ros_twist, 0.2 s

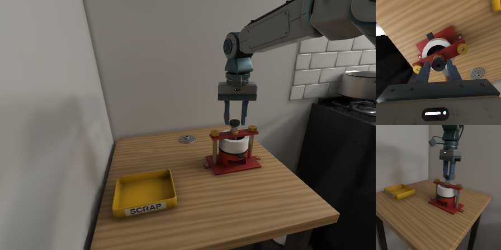R 655 -105 161, 0 -1 -100, 37 93 -1, 39. Camera 123 159 407, 90 -18 -41, -22 -98 -4

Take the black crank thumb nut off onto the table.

twist: {linear: {x: -0.001, y: 0.004, z: -0.001}, angular: {x: 0.01, y: -0.01, z: -0.16}}
gripper: {position: 0.044}
